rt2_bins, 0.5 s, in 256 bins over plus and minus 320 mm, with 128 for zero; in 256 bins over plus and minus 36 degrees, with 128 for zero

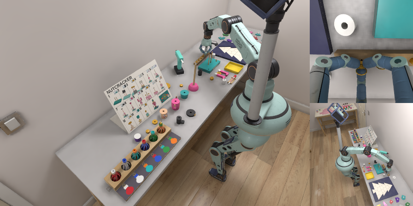R 525 -404 32, 0 0 -100, 48 88 0, 8, tips 0 -12 131, 10 6 132, -10 6 132. Base. Camera -180 1039 970, 49 -52 -70, -76 -64 -6

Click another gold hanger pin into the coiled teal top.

0 126 146 172 128 128 128 255 128 128 128 128 128 128 128 128 128 128 128 128
